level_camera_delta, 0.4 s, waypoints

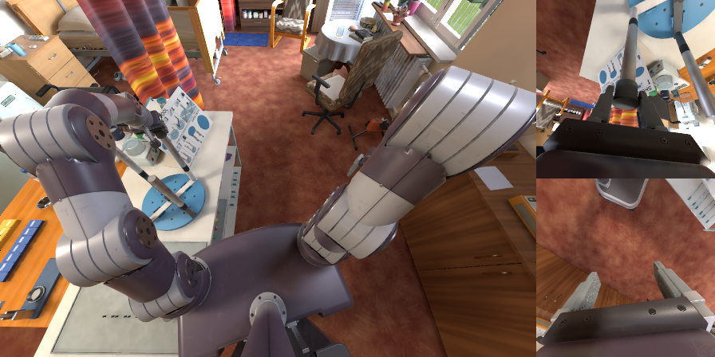R 331 533 299, 0 100 -1, -74 1 67, 94. L -425 507 507, -19 86 48, -93 0 -36, 41. Base. Camera 926, 0 87 50, 100 0 0

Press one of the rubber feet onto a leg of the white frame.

R500500500 L500508500500500500514 B500500500
